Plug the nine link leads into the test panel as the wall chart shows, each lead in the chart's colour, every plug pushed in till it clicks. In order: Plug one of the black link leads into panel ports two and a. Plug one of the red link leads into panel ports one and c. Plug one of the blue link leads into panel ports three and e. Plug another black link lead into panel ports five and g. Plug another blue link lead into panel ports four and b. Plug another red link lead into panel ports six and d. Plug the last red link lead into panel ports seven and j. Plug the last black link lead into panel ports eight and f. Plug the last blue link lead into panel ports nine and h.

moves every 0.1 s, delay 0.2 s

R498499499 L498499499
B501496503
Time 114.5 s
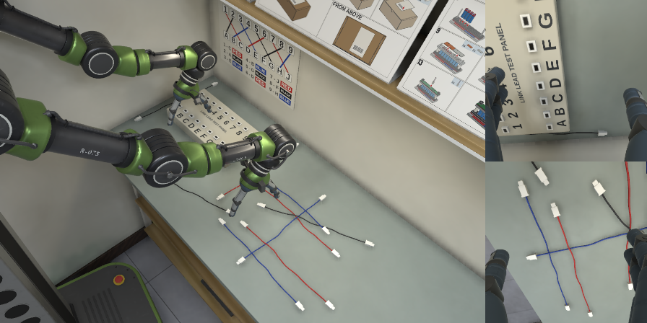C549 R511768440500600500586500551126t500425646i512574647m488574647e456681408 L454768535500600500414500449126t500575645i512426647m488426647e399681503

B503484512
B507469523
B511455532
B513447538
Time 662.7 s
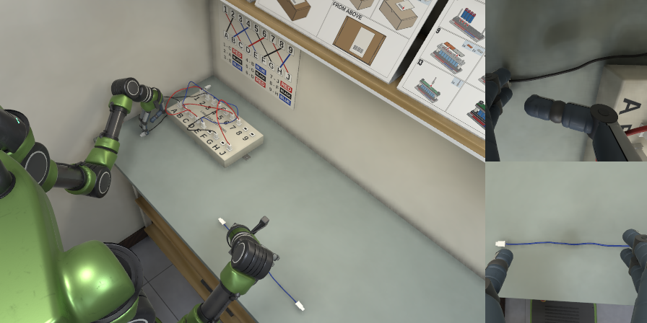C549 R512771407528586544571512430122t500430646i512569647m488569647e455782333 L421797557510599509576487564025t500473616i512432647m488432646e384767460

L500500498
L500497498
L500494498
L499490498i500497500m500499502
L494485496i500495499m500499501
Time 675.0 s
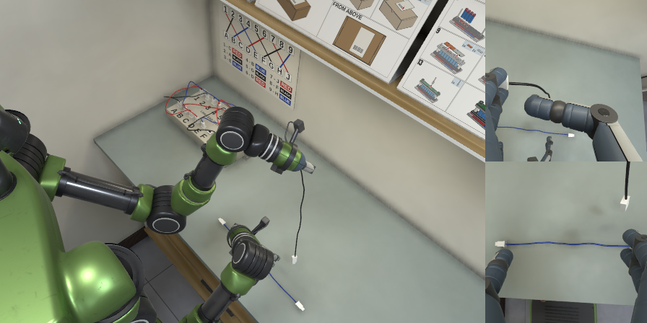C549 R512771407528586544571512430122t500430646i512569647m488569647e455782333 L544705418555576534567484428029t500473616i512428646m488427646e453737411

hold
hold
hold
hold
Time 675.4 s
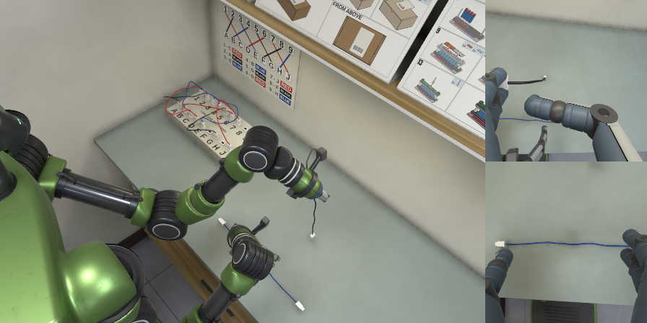C549 R512771407528586544571513430122t500430646i512569647m488569647e455782333 L550711406548581532563493423029t500473616i512428646m488427646e456733405

hold
hold
hold
hold
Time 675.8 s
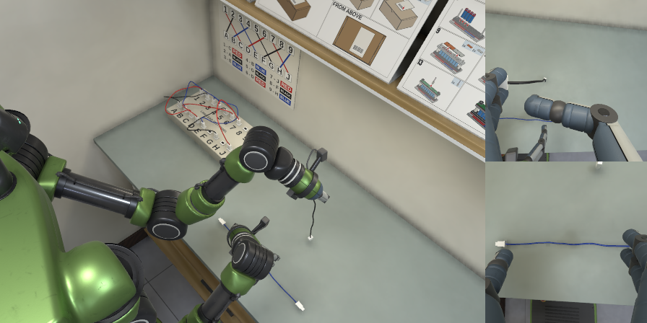C549 R512771407528586544571513430122t500430646i512569647m488569647e455782333 L550711406548581532563493422029t500473616i512428646m488427646e456733405

hold
hold
L495512504500500501500
L491527509500499503500
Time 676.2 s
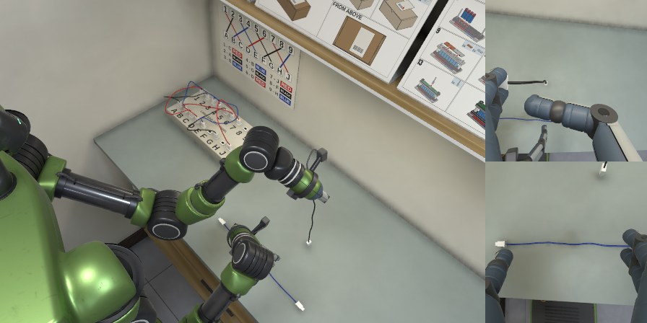C549 R512771407528586544571513430122t500430646i512569647m488569647e455782333 L550711406548581532563493422029t500473616i512428646m488427646e456733405

L485546517499500506500
L479557525499501509500
L472563531498503510500
L467563535498505511500
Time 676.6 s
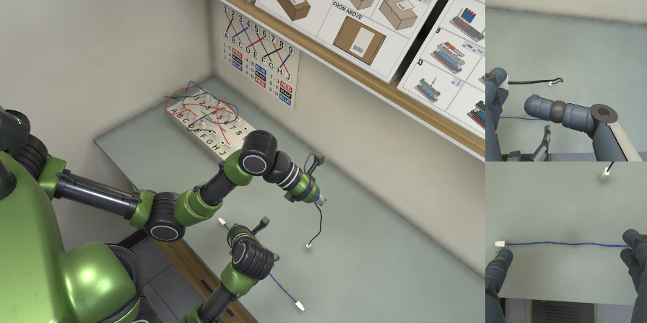C549 R512771407528586544571513430122t500430646i512569647m488569647e455782333 L548718408546583532563495423029t500473616i512428646m488427646e453737406

L463560539497506511500
L461557541496506511500
L459554544494506511500
R499499501 L457551546494506510500
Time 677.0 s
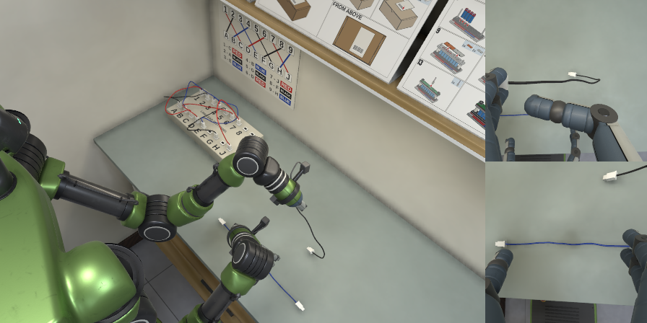C549 R512771407528586544571513430122t500430646i512569647m488569647e455782333 L538739419537588528560500420029t500473616i512428646m488427646e444749413

R499496504500499499500 L456548549493505510500
R500492509501498498500 L455545550493504509500
R501489514501497498500 L454543552492502509500
R502487518501497499500 L454541553491501508500
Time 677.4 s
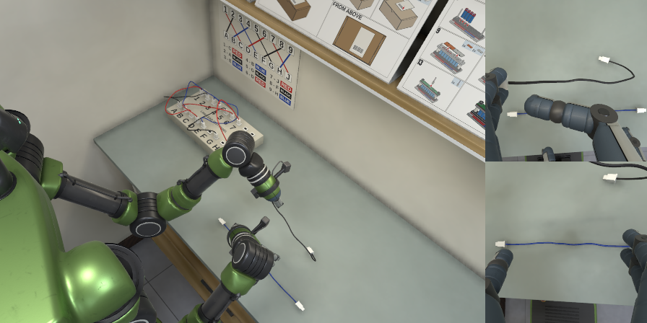C549 R512771407528585544571512430122t500430646i512569647m488569647e455782333 L524757433529594520554502416029t500473616i512428646m488427646e434759423

R503487521 L454538555490499508500
R504487522500498501500 L454536557490498508500
R505488523499498502500 L454534558490496508500
R505489523498499503500 L454533559490494507500
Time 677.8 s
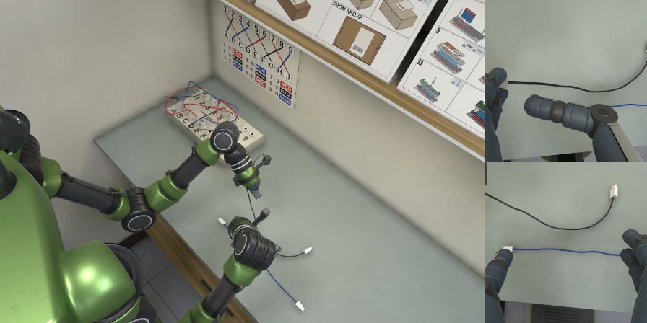C549 R513767412528585545573512433122t500430646i512569647m488569647e460781337 L510771450520597510552498415029t500473616i512428646m488427646e423765431

R505491523497499504500 L454532560490492507500
R506492525496500505500 L456529559491490507500
R509494534493500509500 L465522548493491506500
R513498544488501514500 L476515534495493505500
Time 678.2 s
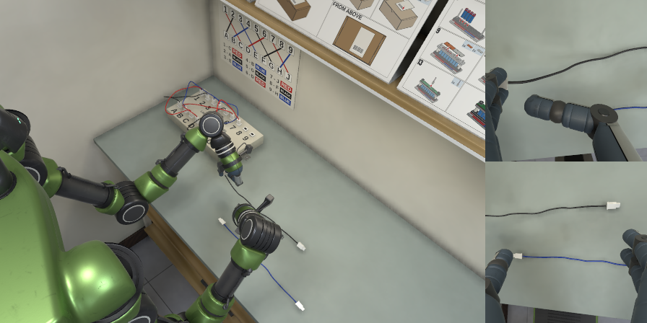C549 R514764420525586544574513434122t500430646i512569647m488569647e467779344 L495782469512599499558492419029t500473616i512428646m488427646e415767439

R515507549482502520500 L487508518498496503500
R515518546478503523500
R511526533479503521500
R506529520482503517500
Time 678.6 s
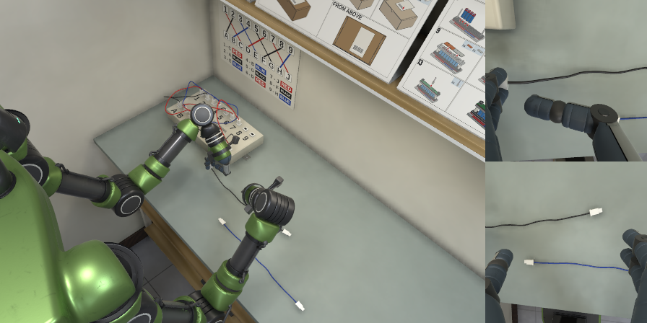C549 R518764433512594533571515431122t500430646i512569647m488569647e477772357 L485788482506600493565490425029t500473616i512428646m488427646e411767445

R502521508489502511500
hold
L499499499
hold
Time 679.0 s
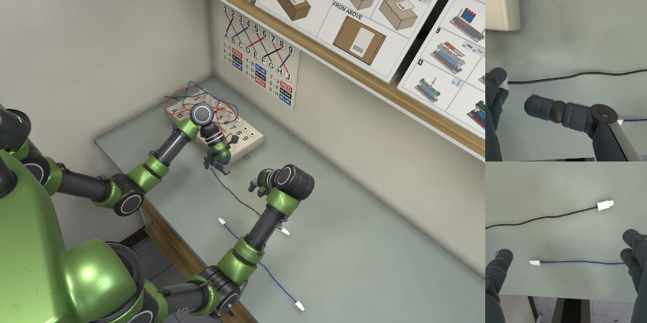C549 R520772441492599511566514426122t500430646i512569647m488569647e485763368 L485789483506600493565491425029t500473616i512428646m488427646e411767445

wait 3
L500499499
hold
hold
R503509503500497500500 L503500496
R506519507499493500500 L505500494
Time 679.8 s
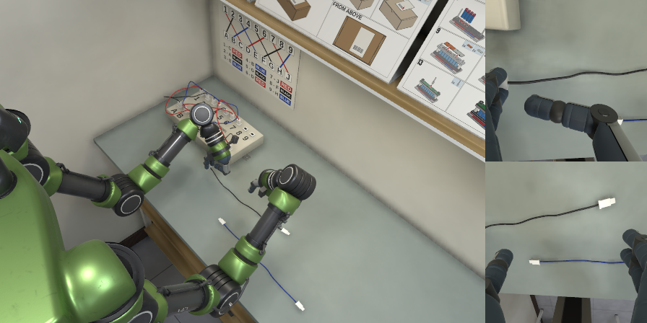C549 R520773441491599511565514426122t500430646i512569647m488569647e485763368 L485789483506600493565491425029t500473616i512428646m488427646e411767445

R509531511500488498500 L508500491
R510538512502484497500 L510501489500499500500
R508539508502485499500 L510501489
R505535504500489501500 L508500491
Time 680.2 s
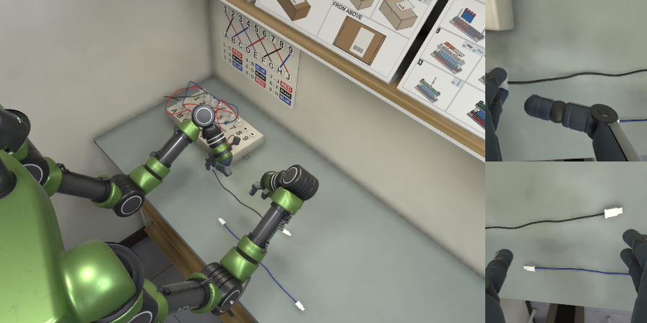C549 R523780444491599509571513431122t500430646i512569647m488569647e486762369 L486789481506600493565491425029t500473616i512428646m488427646e412767445

R502523500 L504500494
hold
R499503499
L499499499
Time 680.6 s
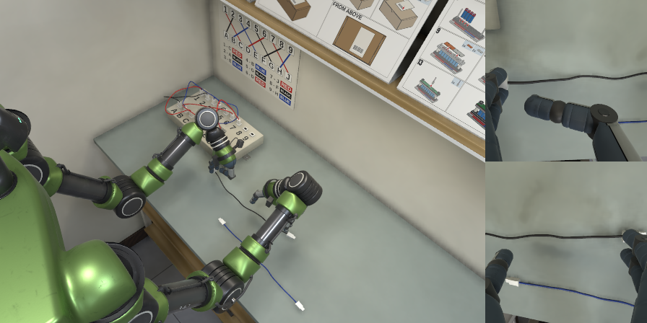C549 R524791445489599508579514440122t500430646i512569647m488569647e487761370 L489789479506600493566491425029t500473616i512428646m488427646e413767443

hold
hold
R502488498501499499500
R505477495502499498500
R509470492501500499500
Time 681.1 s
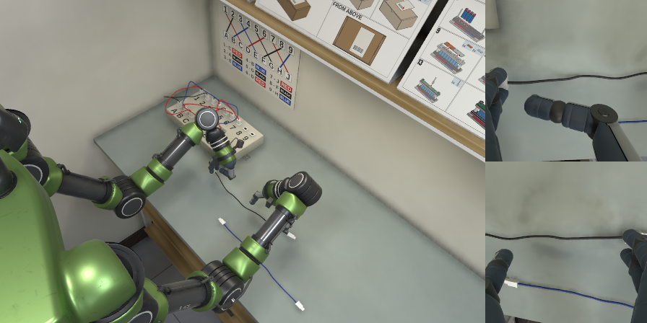C549 R524791445489599508579514440122t500430646i512569647m488569647e487761370 L489789479506600493566491425029t500473616i512428646m488427646e413767443

R511472490499500500500
R509481491
R506489495499500501500
hold
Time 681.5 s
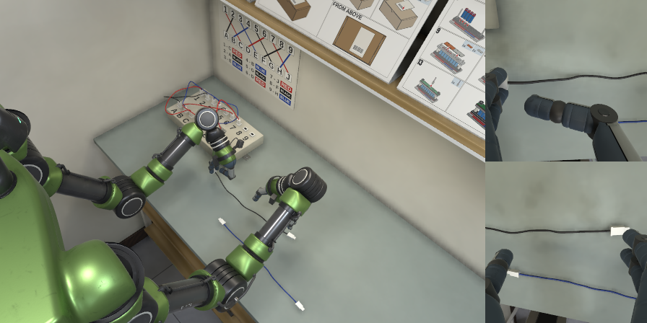C549 R527783443490599509580513441122t500430646i512569647m488569647e489760370 L489789479506600493566491425029t500473616i512428646m488427646e413767443

hold
hold
R499508498501499499500
R499517497502498498500
R499526497501498499500
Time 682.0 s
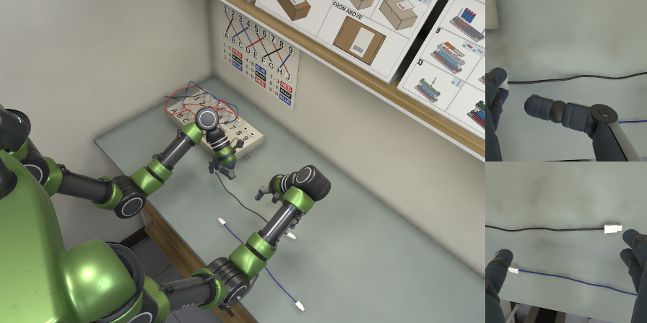C549 R528781443489599508579514441122t500430646i512569647m488569647e491758371 L489789479506600493566491425029t500473616i512428646m488427646e413767443

R499528497499498501500
R499521498
R499512498499499501500
hold
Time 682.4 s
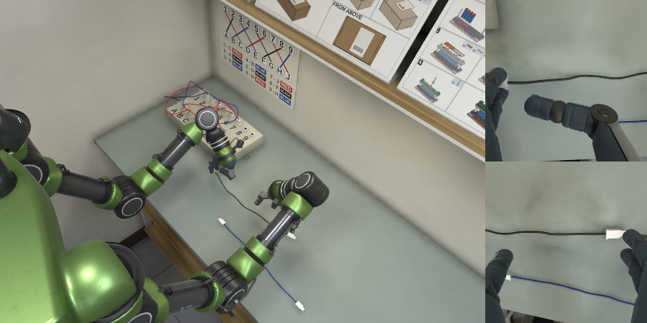C549 R528788442490599509581513443122t500430646i512569647m488569647e489760369 L489789479506600493566491425029t500473616i512428646m488427646e413767443

hold
hold
R494502502
R490506505
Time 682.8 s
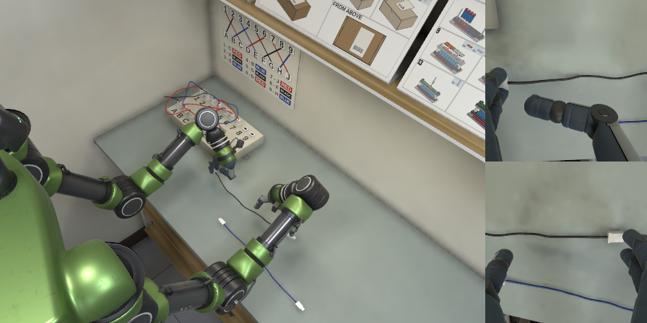C549 R528791442489599508581514443122t500430646i512569647m488569647e489761369 L489789479506600493566491425029t500473616i512428646m488427646e413767443

R489507505
R493506503
R497505500
R499505499
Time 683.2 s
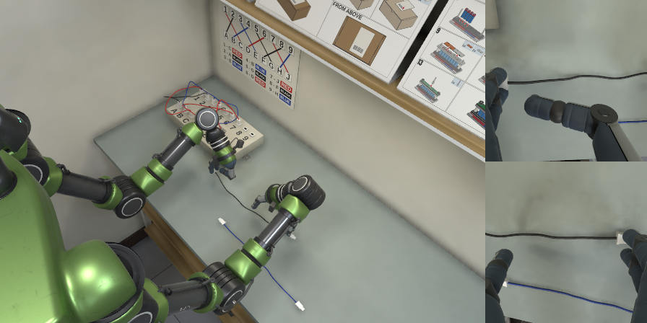C549 R526793443489599508581514443122t500430646i512569647m488569647e488761369 L489789479506600493566491425029t500473616i512428646m488427646e413767443

R500505499
R500505499
R500506499
R499507499
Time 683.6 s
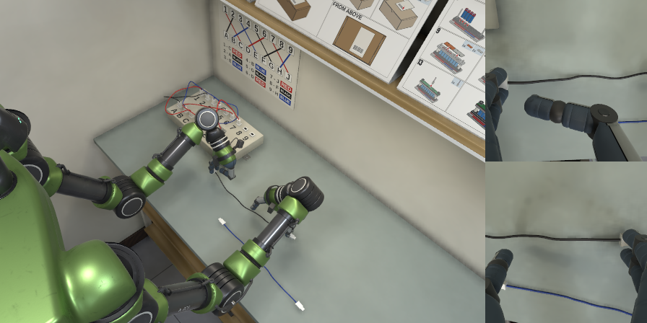C549 R525795443489599508581514443122t500430646i512569647m488569647e487762369 L489789479506600493566491425029t500473616i512428646m488427646e413767443

R499508499
R498509498
R498511498
R498513498i500499500m500499500
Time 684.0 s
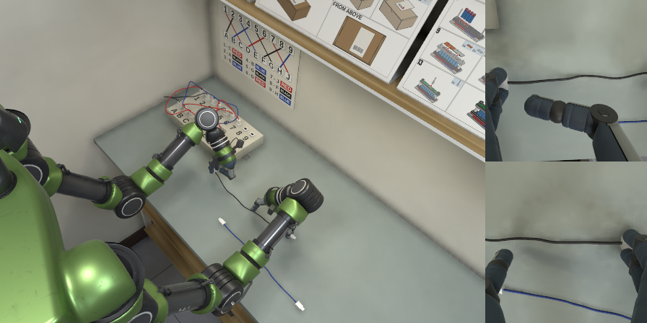C549 R526797443489599508581513443123t500430646i512570647m488570647e487762368 L489789479506600493566491425029t500473616i512428646m488427646e413767443

R498515497
R498518497m500498501
R497519497i500497501m500497501
R497518497m500496502
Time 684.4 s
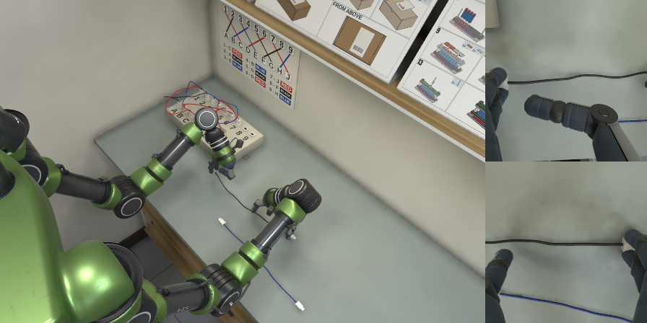C549 R526798443492599507581511443124t500430646i512571646m488571646e486762368 L489789478506600493566491425029t500473616i512428646m488427646e413766443

Ri500496502
R498515496m500495503
R499509496i500494503m500494503
R500503497
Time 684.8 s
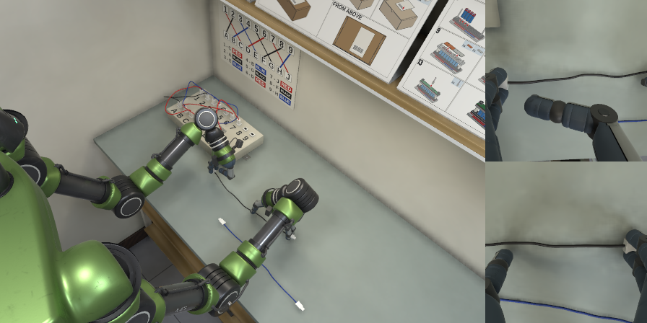C549 R525799443494600505582508443125t500430646i512572645m488572645e485763368 L489789479506600493566491425029t500473616i512428646m488427646e413766443

R500497498i500493503m500493503
R499492499
R499489499i500494502
R498487500m500495502
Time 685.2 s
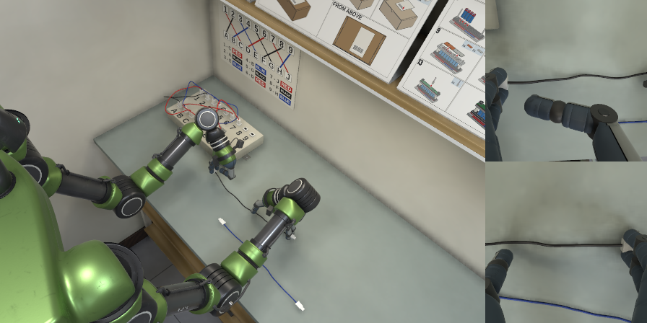C549 R526799443492600506582509443123t500430646i512570647m488569647e486763368 L489789479506600493566491425029t500473616i512428646m488427646e413767443

R499489500m500498501
Ri500499500
Ri500501500m500501500
Ri500502499m500502499
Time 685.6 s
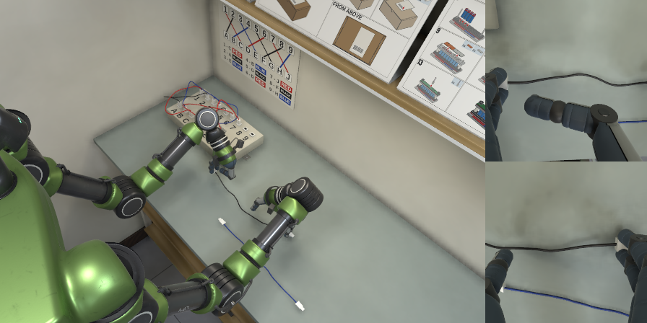C549 R525795443489599507581513443118t500430646i512565648m488565649e487762368 L489789479506600493566491425029t500473616i512428646m488427646e413767443

Ri500503499m500503499
Ri500503499m500503499
Ri500503499m500503499
Rm500502498
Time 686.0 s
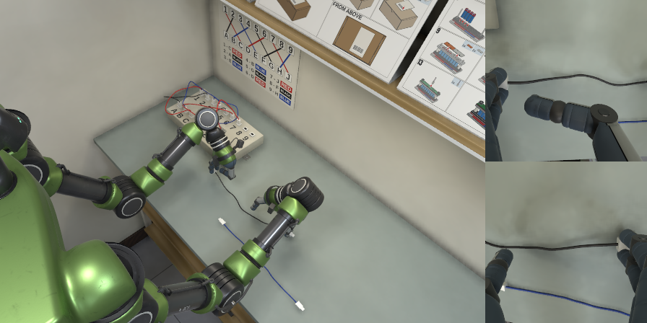C549 R525795443489599508581514443120t500430646i512567648m488567648e487762368 L489789479506600493566491425029t500473616i512428646m488427646e413767443

Ri500502499m500502498
hold
hold
hold
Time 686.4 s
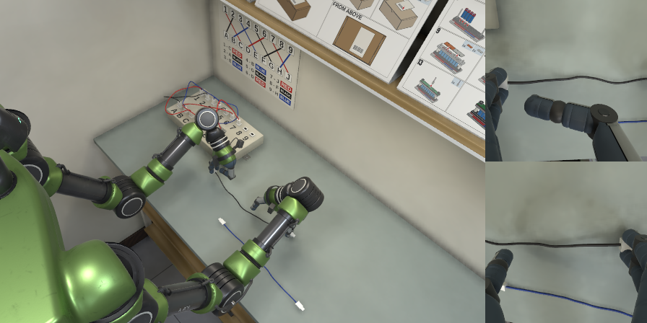C549 R525795443489599508581514443122t500430646i512569647m488569646e487762368 L489789479506600493566491425029t500473616i512428646m488427646e413767443

L498508499498502498500
L498515498496504496500
Rm500500501 L497517498
L498512499
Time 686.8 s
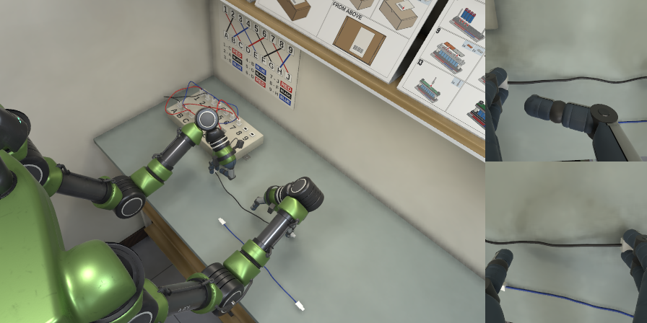C549 R525795443489599508581514443123t500430646i512570646m488570646e487762368 L489790478507599492565490425029t500473616i512428646m488427646e412767443

Ri500499500m500499501 L499507499
L499506499
L499505499
Rm500499500 L499506499
